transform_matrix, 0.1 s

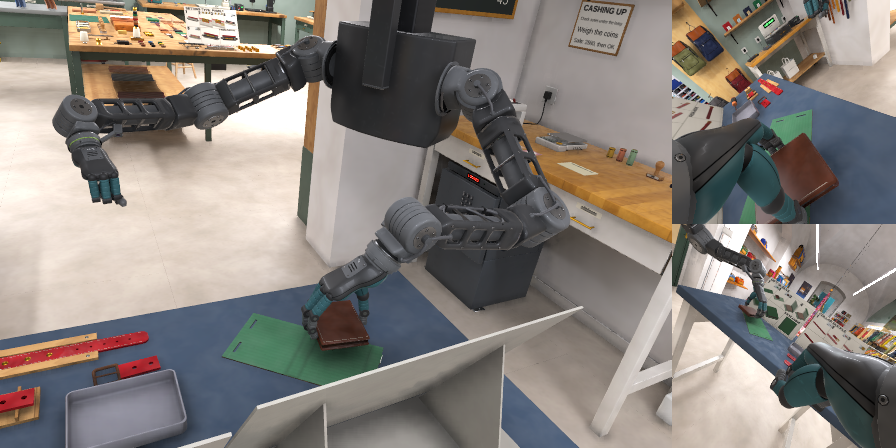R 674 -266 988, 7 27 -96, 31 91 27, 0, tips 35 65 102, 21 42 63, 6 41 64, -10 38 59. L 590 257 930, -1 1 -100, -77 64 1, 82, tips 15 1 125, 21 -95 125, 4 -96 125, -13 -96 122. Base. Camera 1200 604 1471, -76 -47 -45, -56 82 11
right matrix: -0.950 0.307 0.066 0.674 0.313 0.911 0.268 -0.266 0.022 0.275 -0.961 0.988; gripper: 0.000; thumb: 0.035 0.065 0.102; index: 0.021 0.042 0.063; middle: 0.006 0.041 0.064; ring: -0.010 0.038 0.059
left matrix: -0.636 -0.772 -0.006 0.590 -0.772 0.636 0.008 0.257 -0.003 0.010 -1.000 0.930; gripper: 0.082; thumb: 0.015 0.001 0.125; index: 0.021 -0.095 0.125; middle: 0.004 -0.096 0.125; ring: -0.013 -0.096 0.122
base: 0.000 0.000 0.000

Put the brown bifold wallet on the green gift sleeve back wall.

right matrix: -0.950 0.307 0.066 0.675 0.313 0.911 0.268 -0.266 0.022 0.275 -0.961 0.988; thumb: 0.035 0.065 0.103; ring: -0.010 0.038 0.058
left matrix: -0.760 -0.650 -0.004 0.606 -0.650 0.760 0.009 0.240 -0.003 0.009 -1.000 0.930; gripper: 0.067; thumb: 0.015 -0.016 0.126; index: 0.021 -0.087 0.127; middle: 0.004 -0.091 0.125; ring: -0.013 -0.093 0.122
